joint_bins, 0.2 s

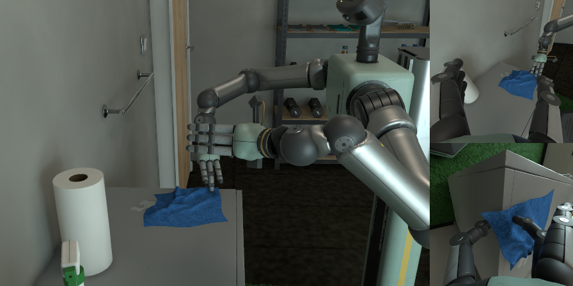R joints 79 28 -87 92 -57 13 54, 520 52 860, -11 61 -78, -13 77 62, 32, tips 0 -22 144, 23 97 134, 0 27 146, -23 99 132. L joints -18 64 60 115 -66 32 146, 480 399 1172, 67 -71 -23, -74 -62 -27, 126, tips 0 76 145, 23 -74 147, 0 -74 147, -23 -74 147. Torso joints 668. Camera 451 1320 1527, 4 -93 -37, -100 -4 0

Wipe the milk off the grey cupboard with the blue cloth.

128 129 128 129 127 129 128 41 128 135 126 128 127 129 128 117 126 128 127 130 128 128 128 128 128 128 128 255 128 128 128 128 128 128 128 128 128 128 128 128 128
